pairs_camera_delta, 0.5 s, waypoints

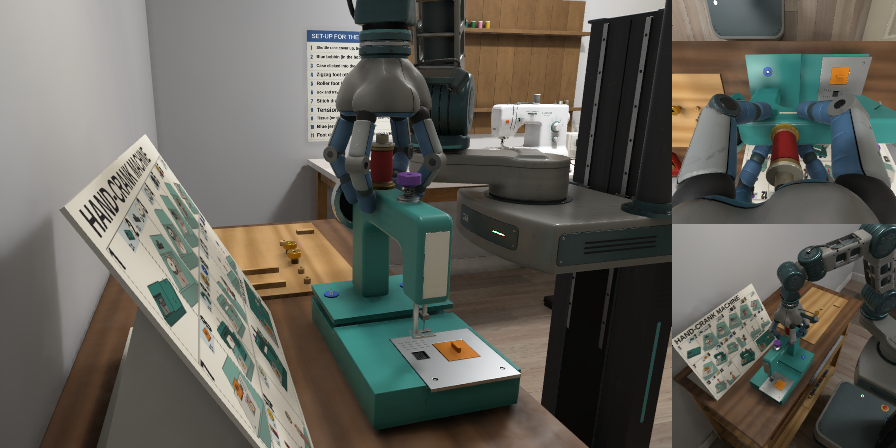R 56 -37 634, 0 97 26, -49 23 -84, 50, tips 0 -34 156, 35 0 157, 0 35 157, -36 0 157. Base. Camera 324, 0 -97 -26

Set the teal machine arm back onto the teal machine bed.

position x=+1 y=+3 z=+0 rotation rx=-0.3 ry=-0.5 rz=-0.1 grip=-15 thumb thumb_x=+0 thumb_y=+24 thumb_z=-11 index index_x=-40 index_y=+2 index_z=-23 middle middle_x=-1 middle_y=-41 middle_z=-23 ring ring_x=+41 ring_y=+2 ring_z=-23 | base forward=+0 left=+0 turn_left=+0.0
